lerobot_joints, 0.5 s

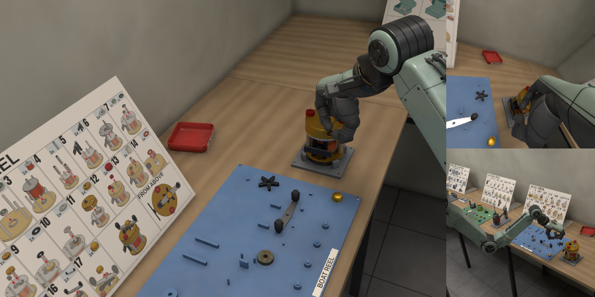R joints 0 26 99 -6 -88 9, 718 -9 136, 0 0 -100, 98 -20 0, 3, tips 23 40 129, 24 71 131, 8 53 82, -13 50 72. Torso joints 623. Base. Camera 185 474 635, 73 -33 -60, -47 -88 -8
{"j1.pos": 0.5, "j2.pos": 25.9, "j3.pos": 98.8, "j4.pos": -6.5, "j5.pos": -88.3, "j6.pos": 9.1, "grip.pos": 3, "thumb_x.pos": 22.6, "thumb_y.pos": 39.6, "thumb_z.pos": 129.0, "index_x.pos": 24.1, "index_y.pos": 70.7, "index_z.pos": 130.8, "middle_x.pos": 7.9, "middle_y.pos": 53.0, "middle_z.pos": 81.5, "ring_x.pos": -13.3, "ring_y.pos": 50.0, "ring_z.pos": 72.5, "t1.pos": 622.9, "forward.pos": 0.0, "left.pos": 0.0, "turn_left.pos": 0.0}

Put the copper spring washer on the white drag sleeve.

{"j1.pos": 6.7, "j2.pos": 38.7, "j3.pos": 79.2, "j4.pos": -2.6, "j5.pos": -81.0, "j6.pos": 3.7, "grip.pos": 0, "thumb_x.pos": 23.0, "thumb_y.pos": 42.7, "thumb_z.pos": 127.7, "index_x.pos": 25.1, "index_y.pos": 67.6, "index_z.pos": 129.2, "middle_x.pos": 7.9, "middle_y.pos": 53.1, "middle_z.pos": 81.8, "ring_x.pos": -13.3, "ring_y.pos": 50.0, "ring_z.pos": 72.7, "t1.pos": 622.8, "forward.pos": 0.0, "left.pos": 0.0, "turn_left.pos": 0.0}
